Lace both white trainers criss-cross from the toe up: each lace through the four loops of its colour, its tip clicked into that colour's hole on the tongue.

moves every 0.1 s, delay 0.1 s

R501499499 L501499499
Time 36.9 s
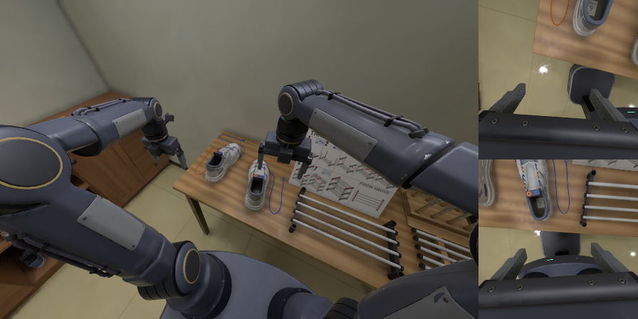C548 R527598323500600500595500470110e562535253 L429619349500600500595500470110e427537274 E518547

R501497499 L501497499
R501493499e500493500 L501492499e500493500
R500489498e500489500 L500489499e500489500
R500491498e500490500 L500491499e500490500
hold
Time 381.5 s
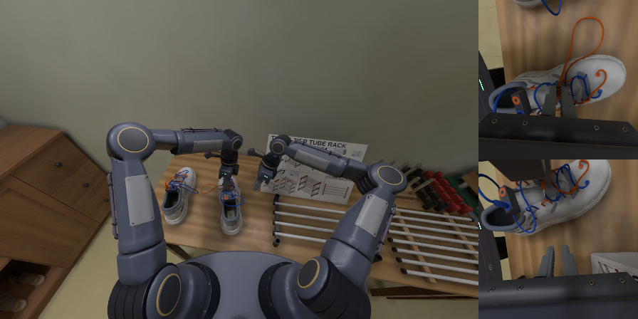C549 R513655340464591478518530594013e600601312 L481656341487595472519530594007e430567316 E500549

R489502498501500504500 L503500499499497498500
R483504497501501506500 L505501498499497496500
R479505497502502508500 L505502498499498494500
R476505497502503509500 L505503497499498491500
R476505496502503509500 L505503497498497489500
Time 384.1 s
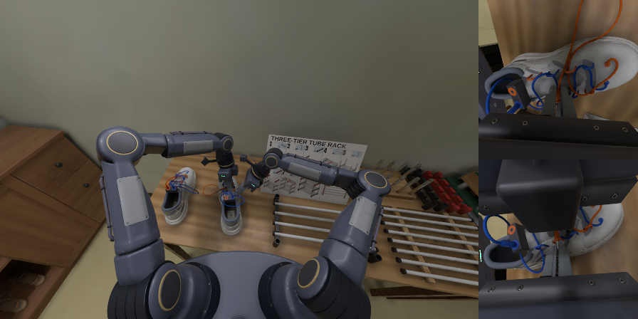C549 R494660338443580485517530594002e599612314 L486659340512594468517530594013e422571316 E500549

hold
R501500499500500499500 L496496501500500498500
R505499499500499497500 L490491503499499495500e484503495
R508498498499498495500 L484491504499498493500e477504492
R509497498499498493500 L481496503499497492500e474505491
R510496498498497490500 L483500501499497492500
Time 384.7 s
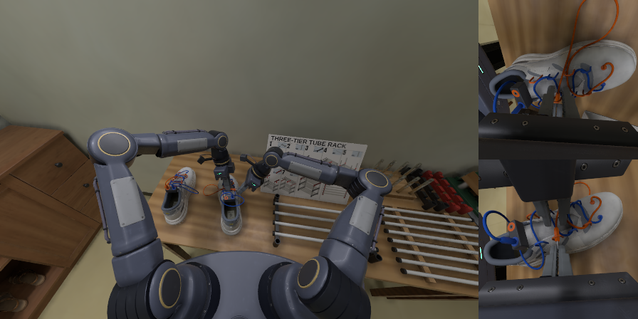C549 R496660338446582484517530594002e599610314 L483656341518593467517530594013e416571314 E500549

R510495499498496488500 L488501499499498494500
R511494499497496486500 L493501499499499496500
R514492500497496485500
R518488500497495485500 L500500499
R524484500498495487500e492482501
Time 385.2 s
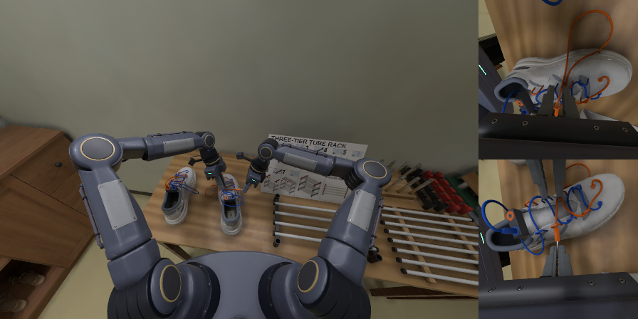C549 R502657337466591477517530594002e593600317 L478657341528590466517530594013e409573311 E500549

R526480499501496489500e499481495
R525477497507496491500e505476489
R524473495512496491500e508469483
R527467495515495491500e510465477
R531465495515495491500e513466472
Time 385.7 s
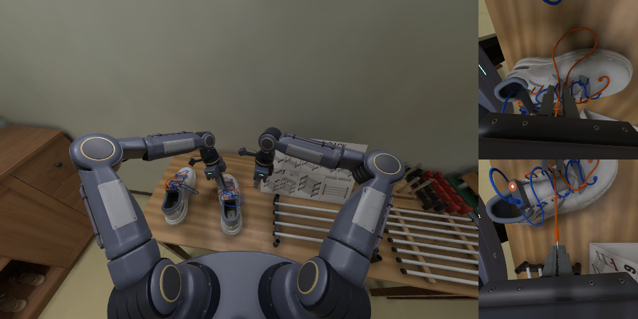C549 R514647337486597482515520597002e593588313 L478657341528590466517530594013e409573311 E500549

R536463495513495493500e517469466
R540464495511495495500e522475461
R544464495509495497500e526481456
R545464495508496499500e525487455
R545464495507496499500e524491455
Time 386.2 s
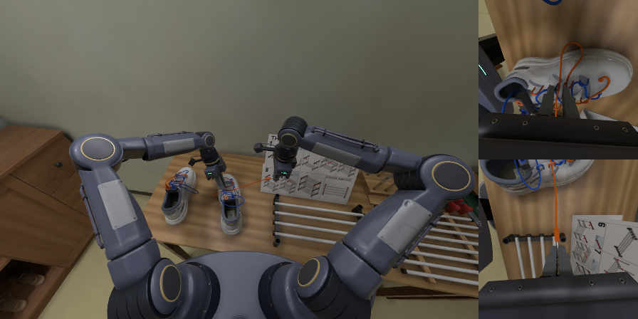C549 R533628335497600504507496600002e603573294 L478657341528590466517530594013e409573312 E500549

R545464495507496499500e521495456
R545464495508496499500e519499459
R546464495508496499500e518504462
R544465495507496498500e512499463
R537470496505497498500e505494467
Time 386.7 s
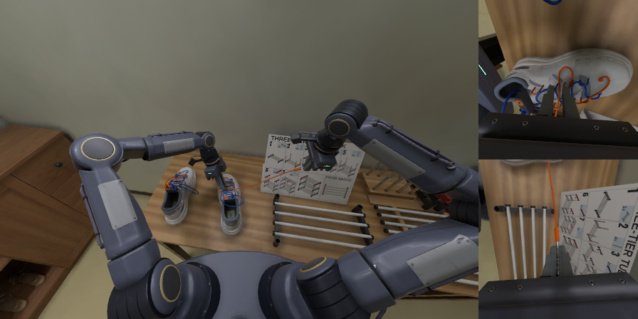C549 R557609333497598518500482598002e615571272 L478657342528590466517530594013e409573312 E500549

R526478497e499490475
R515488498e498493486 L497494502
R506494499500500500500e498496493 L494483506
L491471509
L489463512
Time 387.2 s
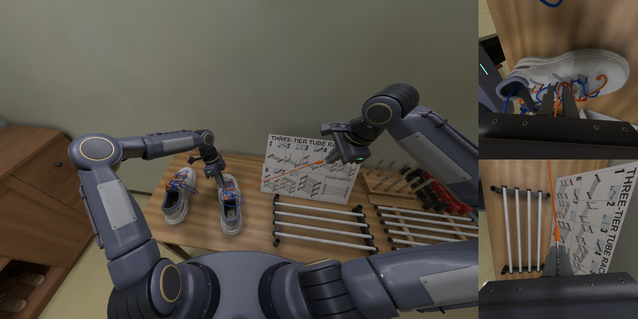C549 R569600332498598522497478597002e615568260 L476654343528590466517530594013e409572311 E500549

L490466511
L494482506
hold
hold
L500500498
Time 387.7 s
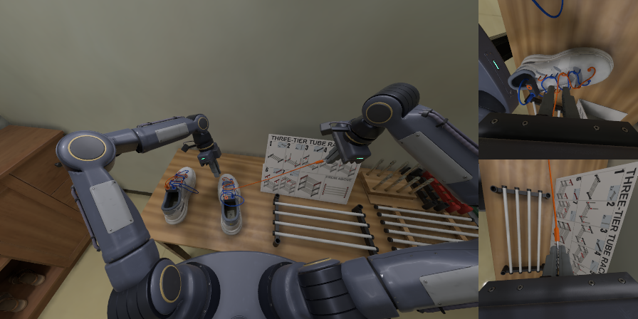C549 R569599332498598522497478598002e615568260 L473642347528590466517530594013e409568308 E500549

hold
hold
R496501502500501501500 L499499499501501500500
R490503506500503502500 L498499498501503499500
R479507514500506504500 L497499497502506497500
R468512522499509506500 L496499496504510495500
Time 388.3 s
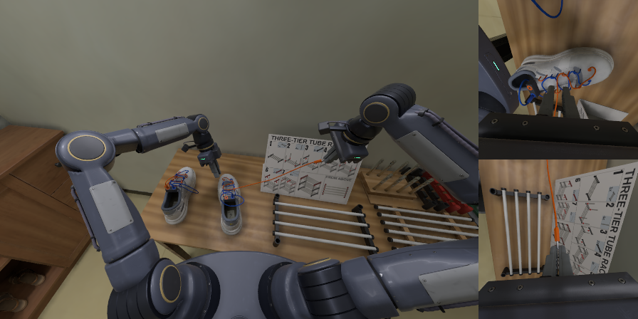C549 R568600334497598522499478598002e614567262 L473642347527590466519529594013e409568308 E500549

R459515528499511508500 L496498496505513495500e490503497
R456517530499512508500e484498541 L495498495506513494500
R455518531498513509500e484503545 L495498494506514494500
R456518531498513509500e483508545 L495498494506514494500
R460519527498514508500e483508540 L496497495506514495500
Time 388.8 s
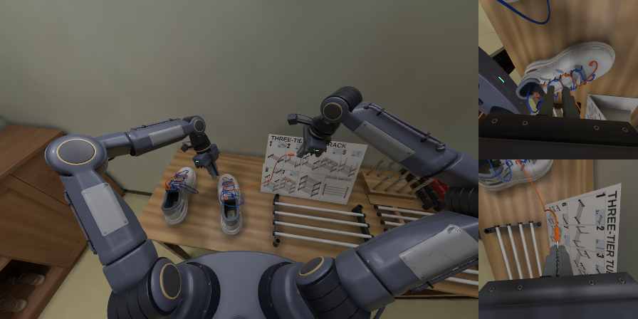C549 R548609348489597520520483596002e607565279 L471641345529590468541518590013e404569306 E500549

R465521522498516507500e484508533 L496498495506514495500
R471522516498517506500e487507525 L495498495506514494500
R476524511499518505500e489506520 L495498494505514494500
R478525509499519505500 L495498494506514495500
R479525509498519505500 L496498494506514495500
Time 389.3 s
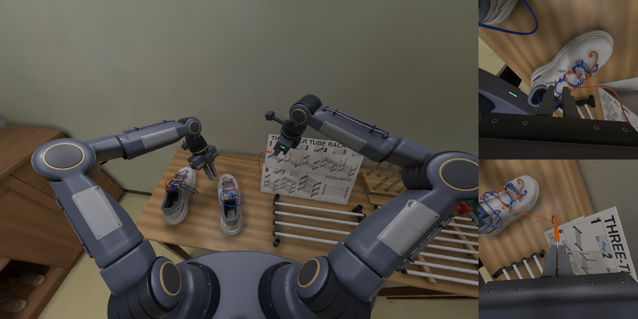C549 R532620359484597520549490587002e599568294 L469640343530591470563504577013e400570303 E500549

R479525508498519505500 L496498495506514495500
R479525508498519504500 L496497495506514495500
R481525506499519504500e488508517 L496498494506514495500
R484528504499519503500 L495498494506514495500
R488530499499519502500 L495498495506514495500
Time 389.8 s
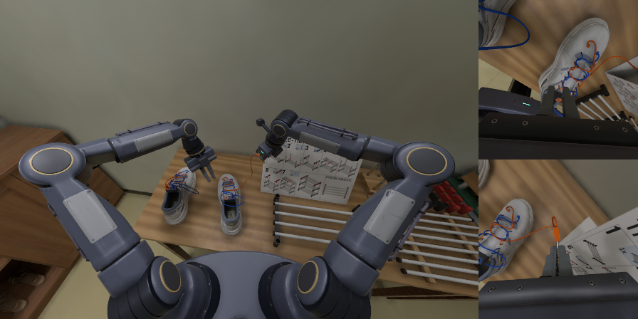C549 R521633363484596523576497565002e593571303 L467640340531591473580490559013e396570300 E500549

R492531495499519501500 L496497495506514495500
R494533491500520501500 L496498495506514495500e491506496
R495534490501520501500e490504511 L496498495506513495500e491507496
R495533488501518500500e490506511 L496498494506513496500e491506496
R496533485501516500500 L496498494506514496500
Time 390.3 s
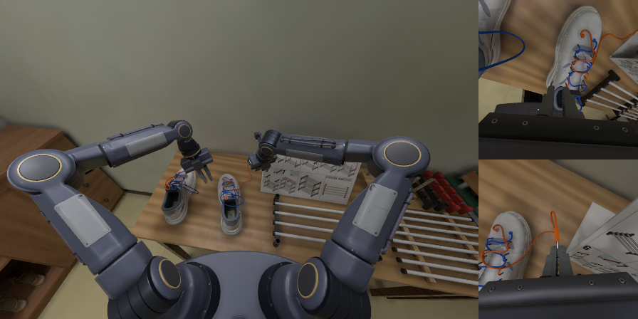C549 R516651361490596527594500535002e587572309 L464639338533591475591477535013e392572297 E500549

R498533479502512500500 L496498494507514495500
R499533474503508501500 L496498495507514495500
R500533470503506501500e496508508 L496498495507514496500
R500532469503505501500e496512510 L496498495506514496500
R500530471503504501500 L496498494506514496500
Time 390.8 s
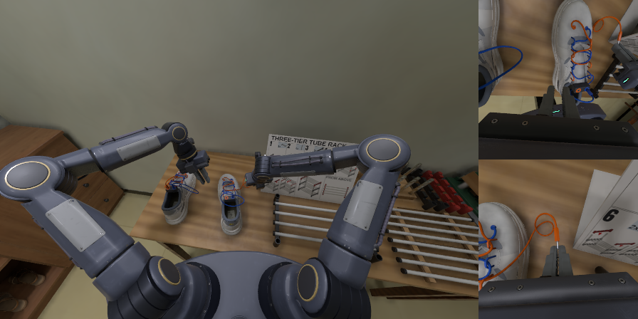C549 R515668351496595532599499516002e583574313 L462638336534591477594467508013e388574294 E500549

R500526475502503501500 L496498494506514496500
R501521480 L496497495507514496500
R501515487501501500500 L496498495507514496500
R501510492 L496498495507514496500e492509496
R501506495500500500526 L496498494507514496500e491511496
